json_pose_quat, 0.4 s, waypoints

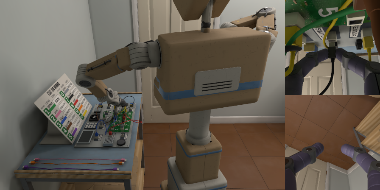R 322 -255 231, 17 4 -98, -26 97 0, 26, tips 0 -21 146, 0 21 147. L 472 336 48, 71 -28 -65, 37 93 1, 5, tips 0 11 145, 0 -11 146. Base. Camera -842 430 772, 88 -16 -45, -20 -98 -5
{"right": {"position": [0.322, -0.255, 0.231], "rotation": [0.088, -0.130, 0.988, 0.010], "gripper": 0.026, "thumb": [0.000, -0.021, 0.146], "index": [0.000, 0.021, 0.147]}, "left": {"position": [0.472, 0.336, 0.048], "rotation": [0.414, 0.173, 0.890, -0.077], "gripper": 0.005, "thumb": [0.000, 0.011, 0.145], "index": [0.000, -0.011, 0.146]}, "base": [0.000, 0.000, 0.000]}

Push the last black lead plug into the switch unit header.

{"right": {"position": [0.322, -0.254, 0.231], "thumb": [0.000, -0.022, 0.146], "index": [0.000, 0.022, 0.147]}, "left": {"position": [0.473, 0.336, 0.051], "rotation": [0.425, 0.176, 0.884, -0.081], "gripper": 0.000, "thumb": [0.000, -0.019, 0.126], "index": [0.000, 0.031, 0.115]}}
